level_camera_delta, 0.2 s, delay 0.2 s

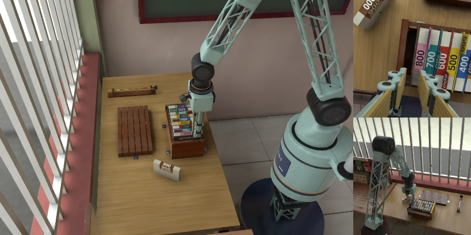R 113 1010 981, 0 100 0, -14 0 99, 26. Base. Camera 1156, 2 69 72, 100 -2 0

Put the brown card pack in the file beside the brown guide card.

R498475497500499500557 B500500500
